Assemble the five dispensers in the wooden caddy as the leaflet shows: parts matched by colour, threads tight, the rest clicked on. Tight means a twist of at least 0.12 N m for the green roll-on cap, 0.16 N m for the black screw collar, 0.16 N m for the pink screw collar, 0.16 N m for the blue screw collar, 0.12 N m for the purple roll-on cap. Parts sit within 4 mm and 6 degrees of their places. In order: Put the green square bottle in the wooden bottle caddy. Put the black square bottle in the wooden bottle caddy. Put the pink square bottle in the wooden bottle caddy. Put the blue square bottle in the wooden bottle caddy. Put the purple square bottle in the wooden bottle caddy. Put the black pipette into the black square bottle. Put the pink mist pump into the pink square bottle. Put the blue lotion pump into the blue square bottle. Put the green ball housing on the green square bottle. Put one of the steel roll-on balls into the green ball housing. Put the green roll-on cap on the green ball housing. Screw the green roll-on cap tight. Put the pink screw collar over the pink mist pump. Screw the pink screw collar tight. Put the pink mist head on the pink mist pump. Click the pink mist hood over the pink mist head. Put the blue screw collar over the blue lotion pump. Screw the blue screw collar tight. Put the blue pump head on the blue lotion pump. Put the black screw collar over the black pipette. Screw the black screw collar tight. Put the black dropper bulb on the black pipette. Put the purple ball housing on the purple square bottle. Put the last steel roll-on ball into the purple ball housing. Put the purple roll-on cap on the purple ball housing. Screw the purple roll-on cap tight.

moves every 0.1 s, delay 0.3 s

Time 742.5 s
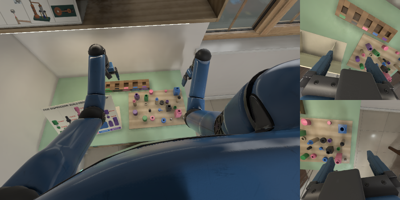C563 R570679372500600500594500533094e555645297 L438670371500600501595500533094e443625292 E481563

hold
R498500496503500500500 L496498496
R496501489507500499500 L489497490501500501500
R490504477507501499500 L478495481503500502500
R482506465 L468493471505500503500
R475507458501501500500 L462491466507500503500
R472508456500502500500 L460491466508500504500
R472509456499502501500 L460492466508500505500
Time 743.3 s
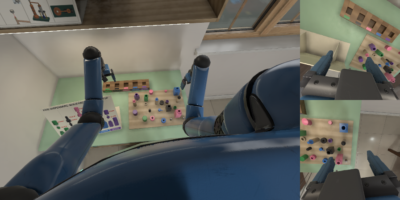C564 R566680364501600508595497532094e553648288 L431669364498600504595501533094e441629287 E481563

R472509456 L460492467507500505500
R473509455498502501500 L460491467506500505500
R474510454497502501500 L460491466505500505500
R477510452496502501500 L461491467505500504500
R481509450495502501500 L462491468505499504500
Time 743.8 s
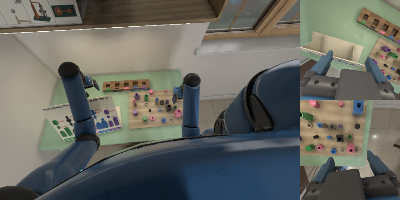C563 R551685341501600508596497529094e549652263 L410664346490598519594503533094e436642269 E481563

R487509450496502501500 L467493473504499504500
R493509451497502500500 L475495479503500502500
R498507458 L484496486502500501500
R502505468 L491497492
R503504479 L496499497500500501500
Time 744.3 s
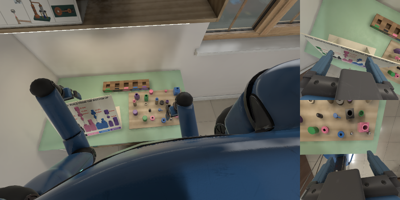C563 R541690313500600501597499525094e553649238 L390659329483595528594507534094e432647255 E481563

R502502489
R500501495
R500501498
hold
hold
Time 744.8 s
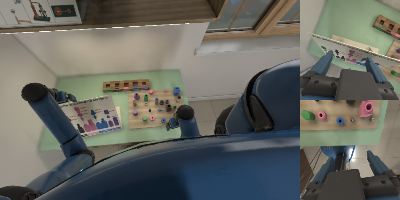C563 R541692300500600500597500525094e557642222 L386658326482594529594508534094e431647253 E481563

hold
B500501497
B499502490
B498503481
B497505471
B496508462
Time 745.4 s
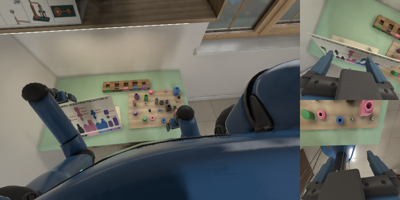C563 R541692300500600500597500525094e557642222 L386658326482594529594508534094e431647252 E481563

B496509454
B495510446
B495512440
B494513434
B494514428
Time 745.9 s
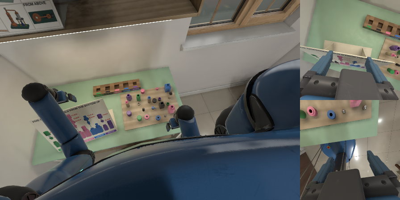C563 R541692300500600500597500525094e558642224 L386658326482594529594508534094e431647252 E481563

B493515425
B493515423
B493515422
B494516421
B494516422
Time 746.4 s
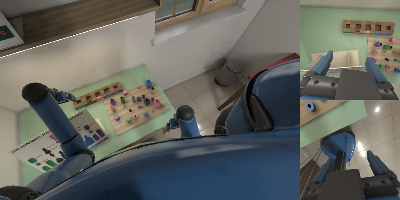C563 R541692300500600500597500525094e558642224 L386658326482594529594508534094e431647251 E481563

B494515424
B494513429
B494512434
B494512440
B495511446
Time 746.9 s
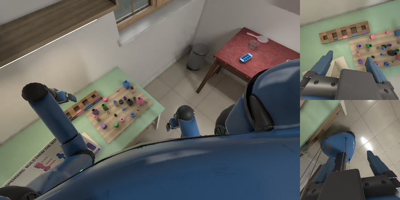C563 R541692300500600500597500525094e558642224 L386658326482594529594508534094e431647251 E481563

B496509453
B497507462
B497505471
B498504481
L501500500 B499502490
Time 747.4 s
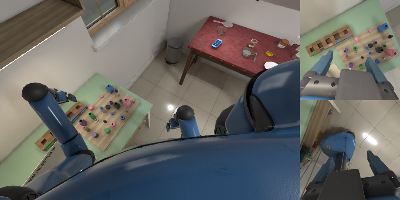C563 R541692300500600500597500525094e558642223 L386658326482594529594508534094e431647252 E481563

hold
hold
hold
E510499
E534497
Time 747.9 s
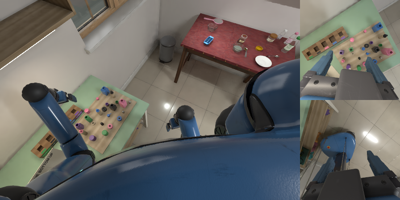C563 R541692300500600500597500525094e557642222 L386658326482594529594508534094e431647253 E481563

E567495
E599493
E621491
E628490
E618491
E594493
